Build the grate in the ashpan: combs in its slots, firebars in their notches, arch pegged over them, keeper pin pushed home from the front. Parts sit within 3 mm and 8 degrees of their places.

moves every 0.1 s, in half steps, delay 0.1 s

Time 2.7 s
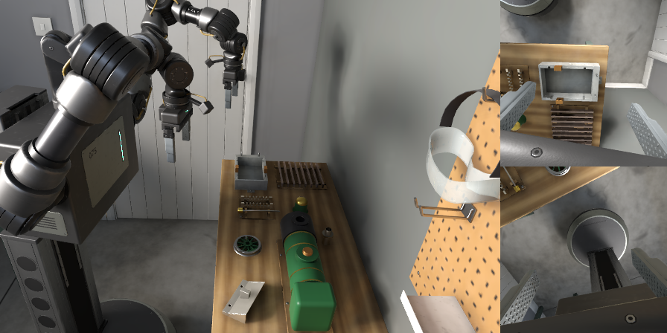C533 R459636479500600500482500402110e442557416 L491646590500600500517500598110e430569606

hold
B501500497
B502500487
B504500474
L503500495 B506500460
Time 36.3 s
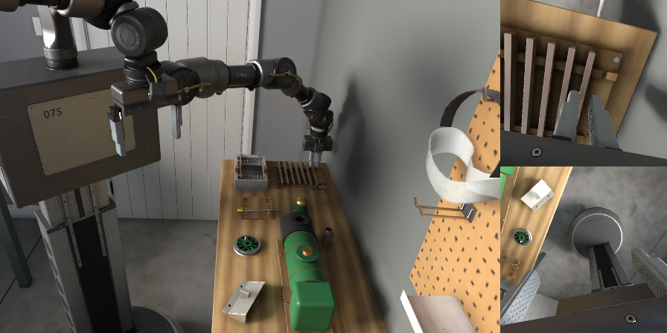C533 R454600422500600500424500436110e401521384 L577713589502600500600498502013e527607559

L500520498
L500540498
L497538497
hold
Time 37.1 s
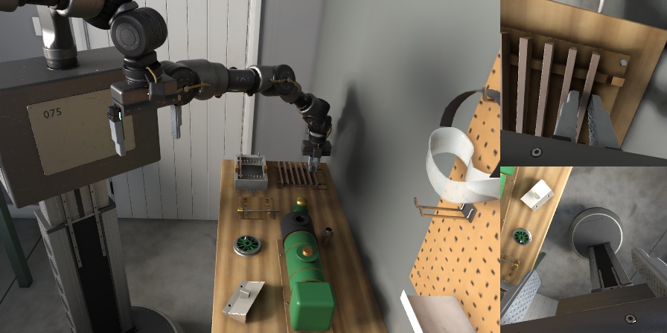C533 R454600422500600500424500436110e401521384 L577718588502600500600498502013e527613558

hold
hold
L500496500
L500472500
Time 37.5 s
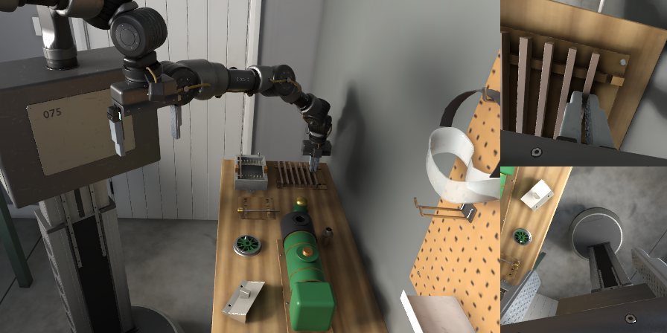C533 R454600422500600500424500436110e401521384 L577718588502600500600498502006e527613558

L498442500
L486412501
L466406495e491372514
L431430493
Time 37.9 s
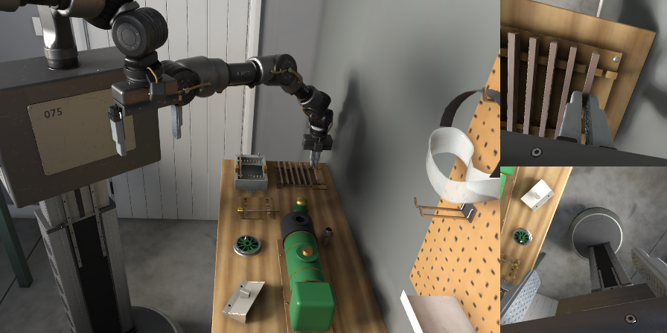C533 R454600422500600500424500436110e401521384 L576707589502600501600498502006e527594560

L402464491496498501500
L384490493
L384498493494500501500
L381500491
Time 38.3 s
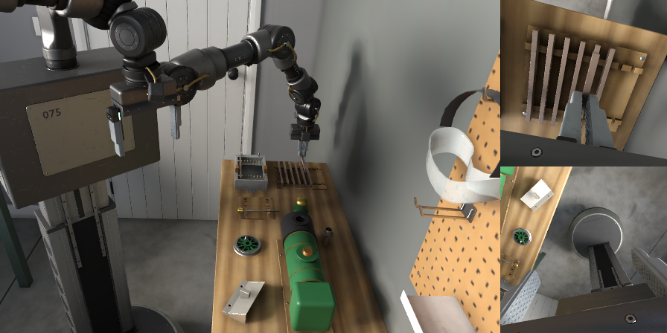C533 R454600422500600500424500436110e401521384 L558700587502600500600498502006e522578563

L381498491496500501500
L383496491
L383498491498500500500
L383500491496500501500
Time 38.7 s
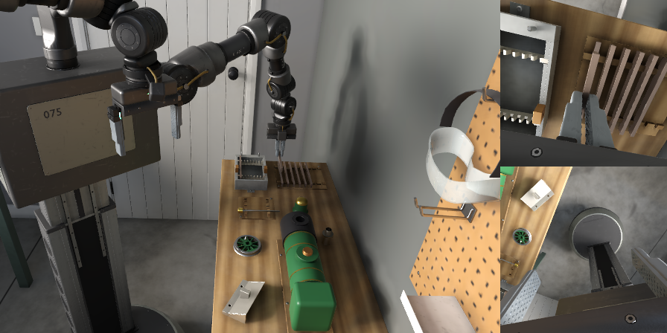C533 R454600422500600500424500436110e401521384 L535700586502600498600498502006e518572565

L386500492
L396502492
L412508493498500500500
L442524496
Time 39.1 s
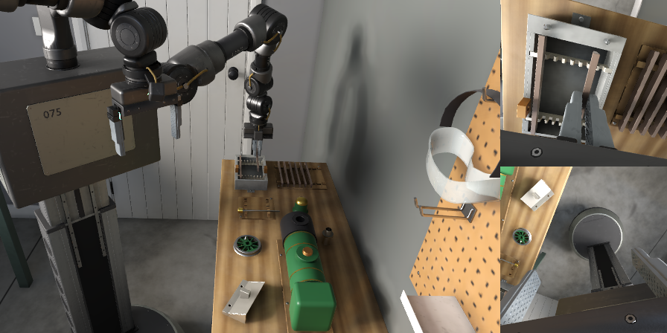C533 R454600422500600500424500436110e401521384 L514701584502600496600498502006e516572566

L471538498
L494532499
hold
L500500502
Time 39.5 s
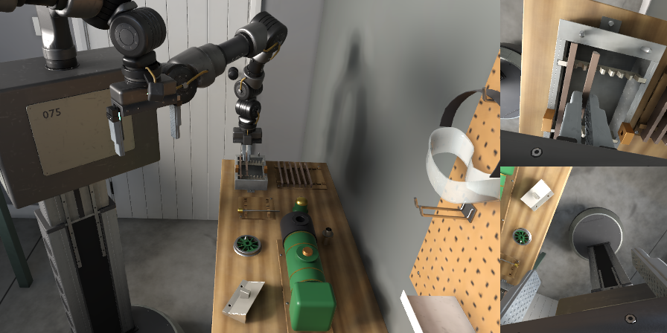C533 R454600422500600500424500436110e401521384 L508706584502600495600498502006e518578567

L498498498
hold
hold
hold
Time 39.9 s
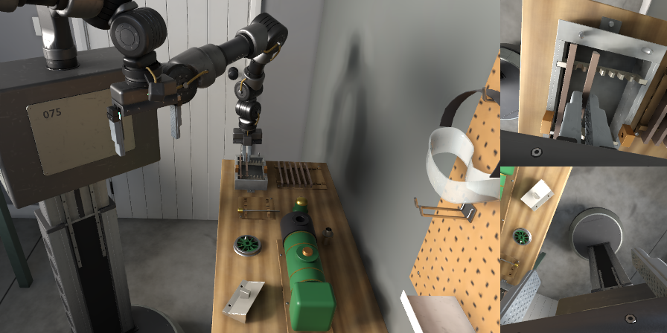C533 R454600422500600500424500436110e401521384 L508706583502600496600498502006e518578567

L500506500
L500510500
L498510502
L499506504
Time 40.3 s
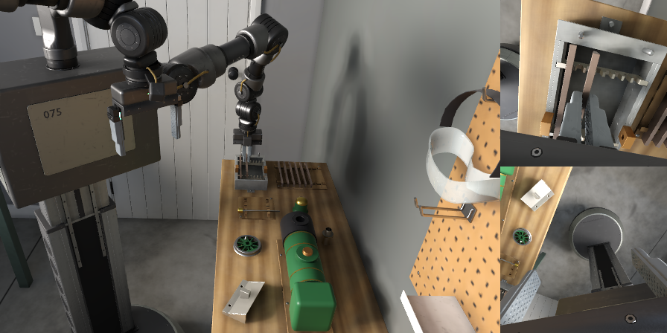C533 R454600422500600500424500436110e401521384 L508708584502600495600498502006e518580567

L499506504502500502500
L500506502504500501500
L500510500506500501500
L500512498506500499500
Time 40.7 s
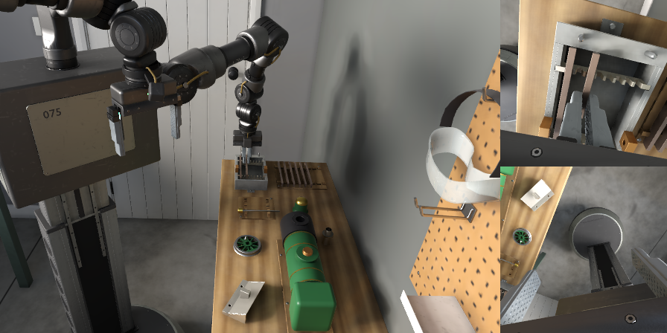C533 R454600422500600500424500436110e401521384 L508709584501600497600499502006e519581567

hold
L500504498
hold
L500500498500500500500
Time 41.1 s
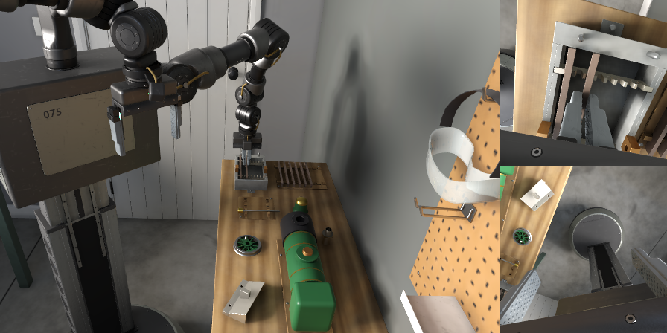C533 R454600422500600500424500436110e401521384 L508711584502600500600498502006e519582567

hold
hold
L500500500500500500510
L500500500500500500507
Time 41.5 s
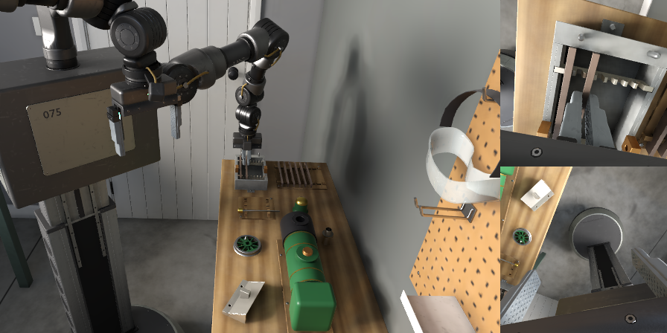C533 R454600422500600500424500436110e401521384 L508711584502600500600498502012e519582567

hold
hold
L506488501
L518468500
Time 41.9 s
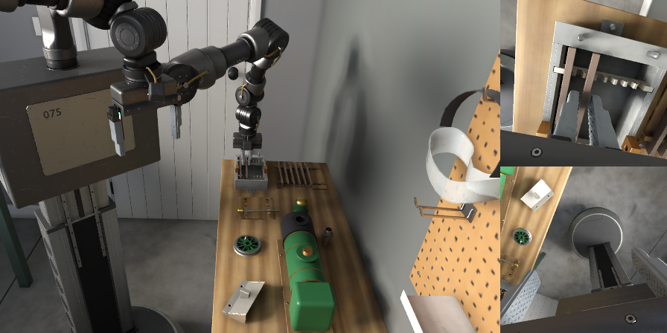C533 R454600422500600500424500436110e401521384 L508711584502600500600498502013e519581567

L546462502
L581476507
L608494509
L621502508
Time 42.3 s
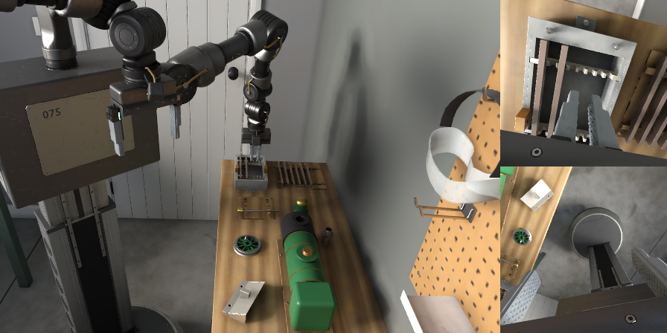C533 R453600421500600500424500436110e401521384 L522705585502600500600498502013e518575566

L621502508500500502500
L621502508
L621500508
L619500509
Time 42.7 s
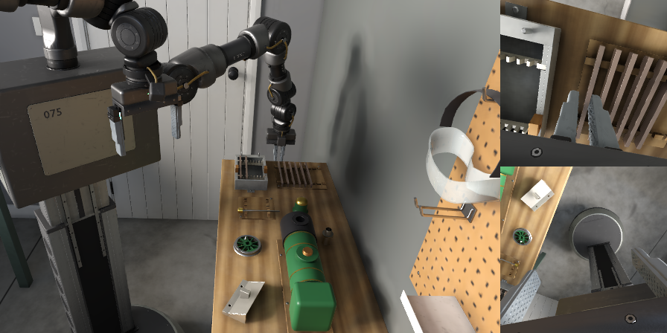C533 R454600422500600500424500436110e401521384 L546706587500600500600500502013e521580564

L619502509
L619508509
L600520507
L562536505
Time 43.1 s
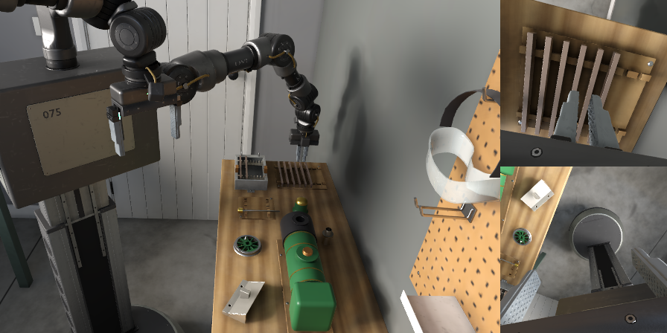C533 R454600422500600500424500436110e401521384 L568707588500600500600500502013e525593562

L527538502
L506524501
hold
hold
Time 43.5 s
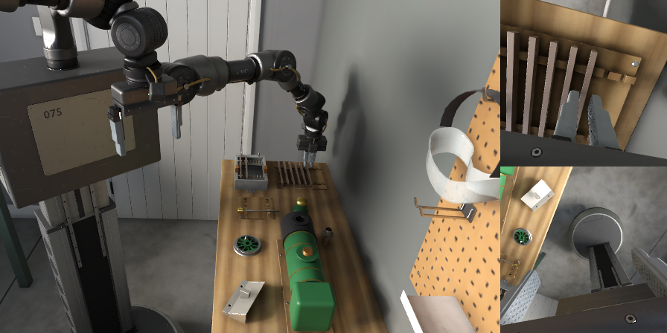C533 R454600422500600500424500436110e401521384 L571713589501600500600499502013e526601561

L500498500
L502502500
L502520500
L500538500500502502500
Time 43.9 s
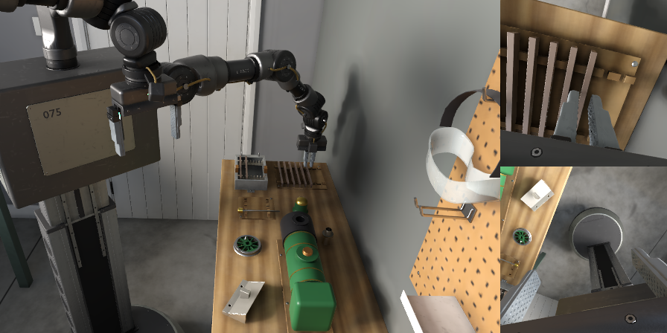C533 R454600422500600500424500436110e401521384 L572714589501600500600499502013e526602561

L498534498
hold
hold
hold
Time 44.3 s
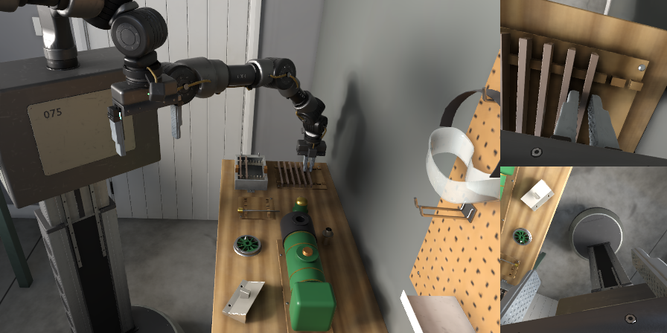C533 R454600422500600500424500436110e401521384 L572718588500600500600500501013e527607560

L500498500500500500487
hold
hold
hold
